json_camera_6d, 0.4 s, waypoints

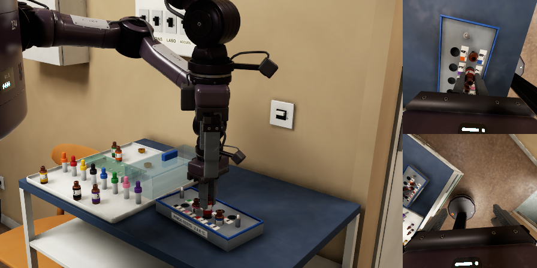R 11 34 746, -2 95 31, 5 31 -95, 110. L 17 175 1204, -2 95 31, -66 22 -72, 22. Base. Camera 620, 2 -95 -31
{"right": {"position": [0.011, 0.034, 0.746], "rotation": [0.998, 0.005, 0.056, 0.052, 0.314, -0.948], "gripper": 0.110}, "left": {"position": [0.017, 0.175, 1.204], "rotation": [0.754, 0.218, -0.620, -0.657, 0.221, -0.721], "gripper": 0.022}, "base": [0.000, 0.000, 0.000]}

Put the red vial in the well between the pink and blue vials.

{"right": {"position": [0.012, 0.034, 0.746], "rotation": [0.998, 0.004, 0.056, 0.052, 0.314, -0.948], "gripper": 0.110}, "left": {"position": [0.016, 0.196, 1.211], "rotation": [0.754, 0.217, -0.620, -0.657, 0.221, -0.721], "gripper": 0.000}, "base": [0.000, 0.000, -0.001]}
